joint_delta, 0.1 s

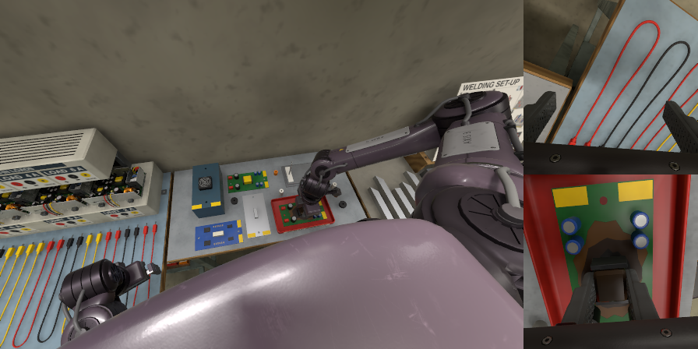R joints 74 64 -124 111 -45 -22 53, 312 -293 27, 0 0 -100, -98 22 0, 29. L joints -40 11 2 137 11 -92 5, 278 289 132, 10 15 -98, -18 97 13, 110. Torso joints 870. Base. Camera 116 -28 747, 49 -21 -85, -39 -92 0

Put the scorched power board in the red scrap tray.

R499499500499501501499532 B500500500
